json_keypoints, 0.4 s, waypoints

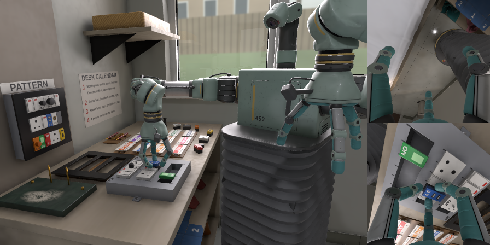R 393 -273 67, 0 0 -100, 48 -88 0, 32, tips 0 -23 146, 21 11 146, -22 12 147. L 360 221 228, 0 0 -100, 0 -100 0, 142, tips 0 82 147, 71 -41 147, -71 -41 147. Base. Camera 860 338 398, -68 -69 -24, -70 71 -3
{"right": {"points": [393.6, -272.9, 187.1, 380.7, -250.2, 67.2, 405.5, -295.5, 67.1], "thumb": [0.0, -22.8, 146.1], "index": [20.8, 11.1, 145.9], "middle": [-21.9, 12.0, 147.0]}, "left": {"points": [359.8, 220.4, 348.0, 359.6, 139.5, 227.9, 359.5, 301.6, 228.1], "thumb": [0.0, 82.0, 146.6], "index": [71.1, -41.0, 146.5], "middle": [-71.1, -41.0, 146.5]}, "base": [0.0, 0.0, 0.000]}

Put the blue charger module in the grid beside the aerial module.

{"right": {"points": [394.2, -273.4, 203.6, 383.6, -254.7, 83.6, 403.8, -291.8, 83.5], "thumb": [0.0, -18.9, 147.1], "index": [17.7, 10.6, 147.2], "middle": [-16.2, 8.8, 147.0]}, "left": {"points": [360.1, 220.4, 348.0, 359.8, 139.3, 228.0, 359.7, 301.4, 228.0]}, "base": [-0.1, 0.0, 0.000]}
